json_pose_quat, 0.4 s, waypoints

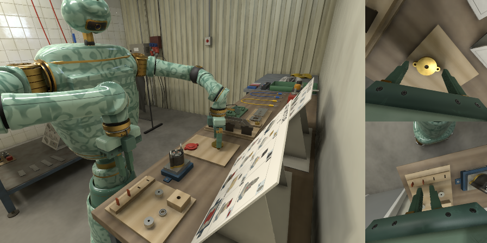R 416 -181 111, 0 0 -100, 1 100 0, 18. L 517 235 38, 0 0 -100, 51 -86 0, 85. Base. Camera 811 -444 433, -53 76 -38, 83 56 -5
{"right": {"position": [0.416, -0.181, 0.111], "rotation": [0.001, 0.003, 1.000, 0.002], "gripper": 0.018}, "left": {"position": [0.517, 0.235, 0.038], "rotation": [0.001, -0.964, -0.267, -0.001], "gripper": 0.085}, "base": [0.000, 0.000, 0.000]}

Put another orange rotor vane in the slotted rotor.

{"right": {"position": [0.414, -0.192, 0.049], "rotation": [-0.001, 0.003, 1.000, -0.002]}}
